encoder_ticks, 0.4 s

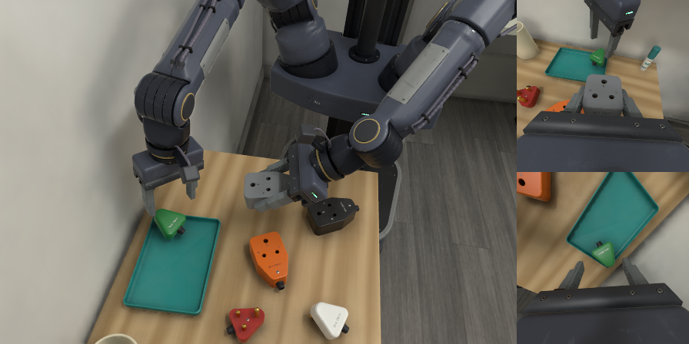R joints -11 56 -21 51 -6 67 124, 667 -237 98, 12 -7 -99, 83 -55 14, 72. L joints -14 51 0 82 52 33 79, 599 -81 116, 27 -76 -59, -94 -33 0, 60. Torso joints 407. Camera 1038 76 708, -61 -23 -76, -35 94 0
1926,2685,1804,2625,1974,2816,3456,72,1884,2628,2042,2979,2642,2428,2948,60,407

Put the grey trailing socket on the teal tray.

1836,2558,1783,2741,1954,2849,3493,72,1835,2738,2045,2851,2711,2279,3019,50,407
